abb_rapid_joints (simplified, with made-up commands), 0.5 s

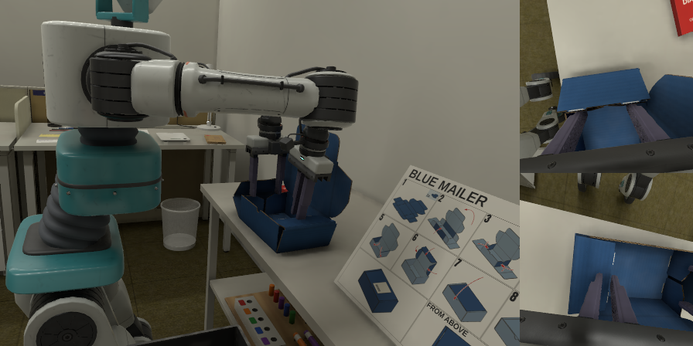R joints 90 22 -101 85 -84 71 -120, 491 -44 87, -1 16 -99, -4 99 16, 16. L joints 87 34 -96 94 86 -82 -27, 485 148 82, 1 0 -100, 100 4 1, 74. Torso joints 357. Base. Camera -11 -870 447, 41 87 -27, 91 -40 8
T_ROB_R: MoveAbsJ [90.5,21.9,-101.4,85.3,-83.6,71.3,-120.1], v10, fine, tool0;
T_ROB_R: g_MoveTo 16.1;
T_ROB_L: MoveAbsJ [86.6,33.6,-96.3,93.6,86.0,-81.7,-27.1], v10, fine, tool0;
T_ROB_L: g_MoveTo 73.7;
Set_torso [356.5];
Set_base [0.0,0.0,0.0];

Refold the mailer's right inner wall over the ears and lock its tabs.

T_ROB_R: MoveAbsJ [95.1,27.5,-98.0,88.9,-79.6,76.3,-122.2], v150, fine, tool0;
T_ROB_R: g_MoveTo 56.2;
T_ROB_L: MoveAbsJ [85.8,33.3,-96.7,93.1,85.8,-81.1,-27.2], v20, fine, tool0;
T_ROB_L: g_MoveTo 73.9;
Set_base [-0.1,-0.1,0.0];
